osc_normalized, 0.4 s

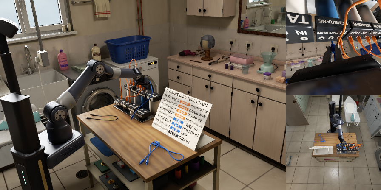R 813 -169 215, 72 10 -68, -13 99 0, 13. Base. Camera -859 -1200 935, 78 50 -37, 51 -86 -6

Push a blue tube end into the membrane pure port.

[-0.003, -0.003, -0.078, 0.000, 0.000, 0.000, 1.00, 0.000, 0.000, 0.000]
